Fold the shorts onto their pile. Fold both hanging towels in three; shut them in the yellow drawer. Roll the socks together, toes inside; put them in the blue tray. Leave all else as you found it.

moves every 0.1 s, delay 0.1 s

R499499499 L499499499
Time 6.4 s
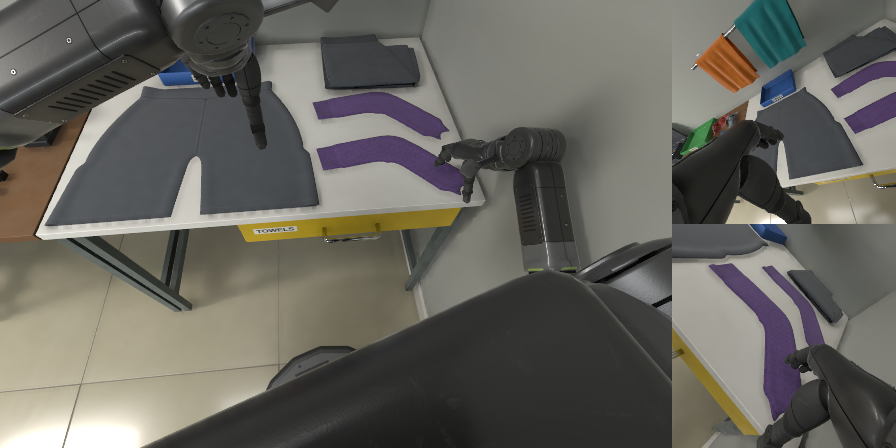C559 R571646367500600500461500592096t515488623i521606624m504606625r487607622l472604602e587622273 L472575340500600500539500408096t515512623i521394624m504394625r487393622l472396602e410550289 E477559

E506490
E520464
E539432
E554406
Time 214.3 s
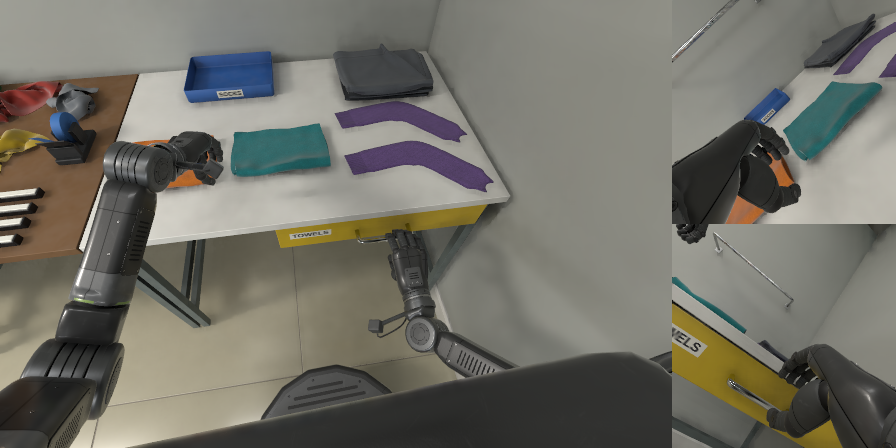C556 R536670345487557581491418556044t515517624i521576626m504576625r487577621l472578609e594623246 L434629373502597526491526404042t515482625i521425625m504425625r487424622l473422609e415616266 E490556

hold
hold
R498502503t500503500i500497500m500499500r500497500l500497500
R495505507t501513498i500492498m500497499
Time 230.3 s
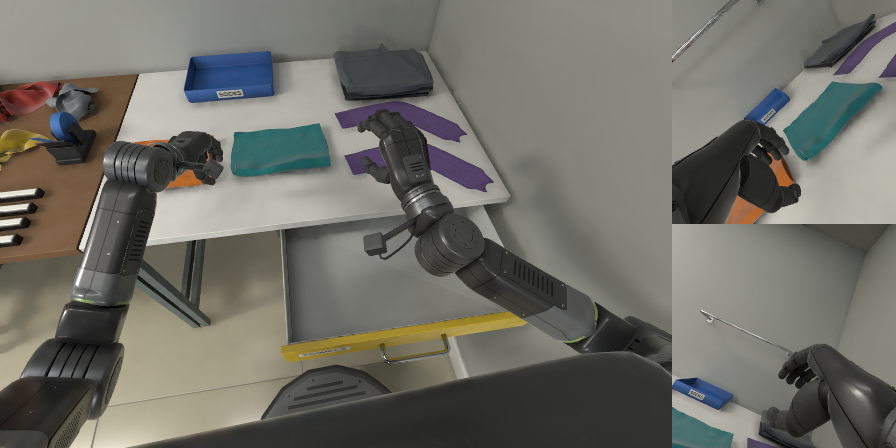C556 R514592354457544579495411546042t515519624i521575625m504575625r488575622l473577609e605613270 L434629373502597526491526404042t515482625i521425625m504425625r487424622l473422609e415616266 E490556

R477476499515488506500e486508506
R474480496513486504500e485508507
R472486495511485501500e484508508
R471493495509485498500e484507509
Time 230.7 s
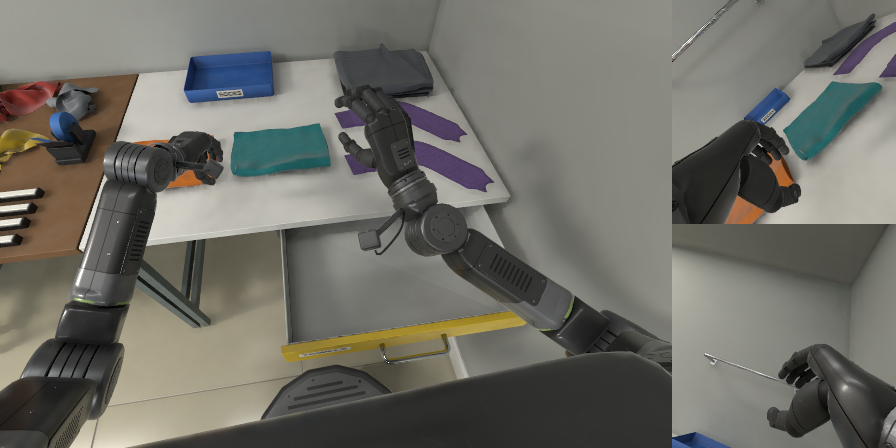C556 R504581354440522577497403525042t515519624i521575625m504575625r488575622l473577609e599616273 L434629373502597526491526404042t515482625i521425625m504425625r487424622l473422609e415616266 E490556

R470501496507486495500e483506509
R471508498504487492500e482506509
R472514501500488489500e483505509
R474521505497490487500e483504511
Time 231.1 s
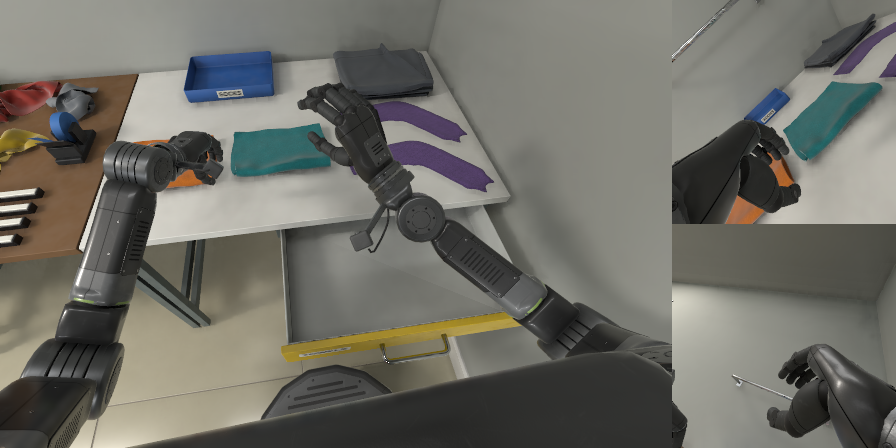C556 R491581352427519565486402514042t515519624i521575625m504575625r488575622l473577609e591619276 L434629373502597526491526404042t515482625i521425625m504425625r487424622l473422609e415616266 E490556

R477525509494494486500e483503510
R481529514492497486500
R486533520490501485500e481502509
R491533522488504485500e481503509
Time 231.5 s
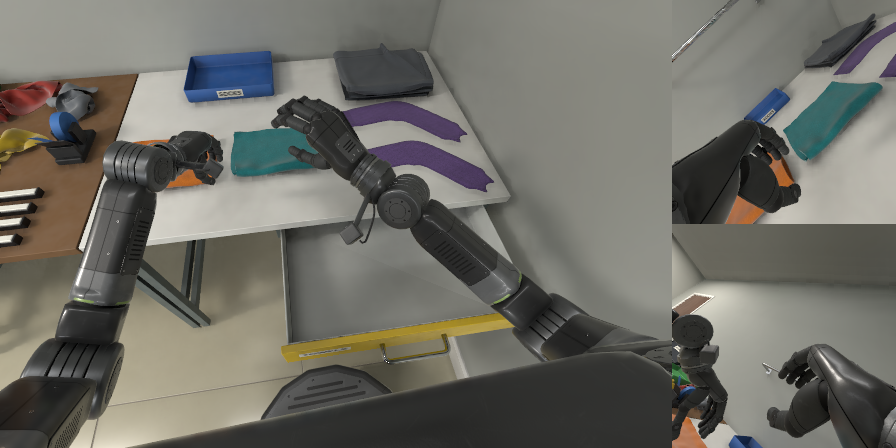C556 R481593356426538555466408519042t515519624i521575625m504575625r488575622l473577609e584620281 L434629373502597526491526404042t515482625i521425625m504425625r487424622l473422609e415616266 E490556

R497530524488507486500e482502508
R502528526488510488500e482502508
R506525526488513489500e483501507
R509522525489514491500e484500507
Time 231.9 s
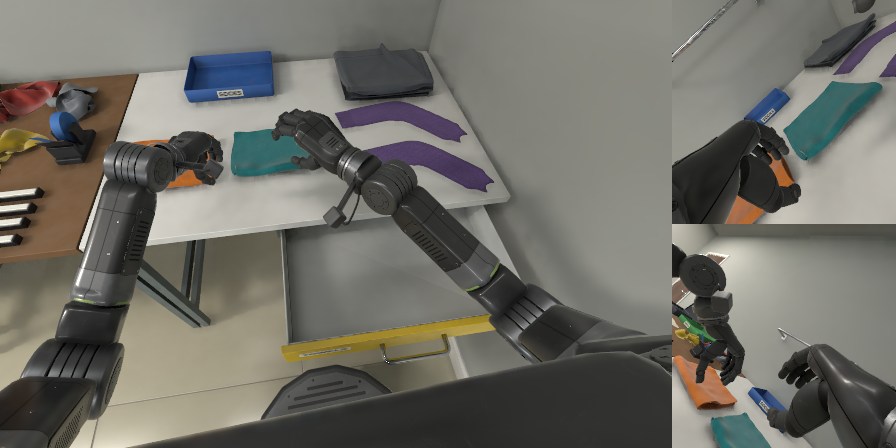C556 R479608366441562552451421538042t515519624i521575625m504575625r488575622l473577609e576621285 L434629373502597526491526404042t515482625i521425625m504425625r487424622l473422609e415616266 E490556

R511518525490515493500e485500507
R513515523492516494500e485500506
R514511521493516495500e486500505
R514508518494516496500e488499505
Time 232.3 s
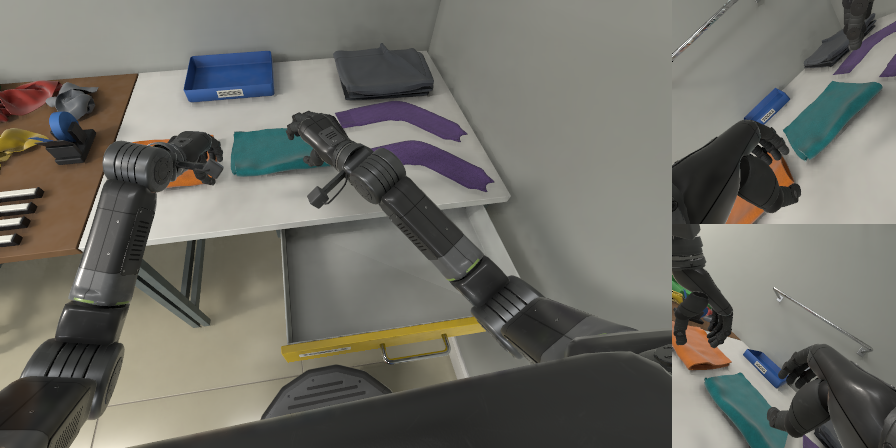C556 R485617377461576552454435560042t515519624i521575625m504575625r488575622l473577609e570620288 L434629373502597526491526404042t515482625i521425625m504425625r487424622l473422609e415616266 E490556

R513505515496514497500e489499504
R512503513497513498500e491499503
R511502511498511499500e492499503
R509502508499509499500e494500502
